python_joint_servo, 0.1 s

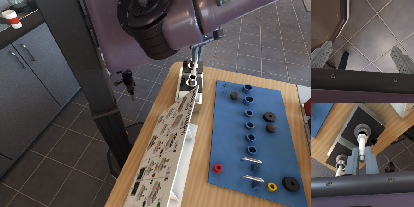R joints 117 25 -107 134 -70 14 101, 302 -61 1058, 0 0 -100, -99 -12 0, 11. L joints -38 4 16 68 -15 -31 -3, 60 330 544, 0 0 -100, 0 100 0, 110. Torso joints 810. Base. Camera -48 -532 1478, 20 59 -78, 93 -36 -3
right.servo_j([2.035, 0.436, -1.864, 2.333, -1.218, 0.241, 1.756])
right.gripper.move(0.011)
left.servo_j([-0.666, 0.062, 0.280, 1.192, -0.257, -0.540, -0.052])
left.gripper.move(0.110)
torso.move(0.810)
base.move(0.000, 0.000, 0.000)

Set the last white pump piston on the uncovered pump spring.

right.servo_j([2.023, 0.433, -1.875, 2.334, -1.213, 0.222, 1.756])
right.gripper.move(0.008)
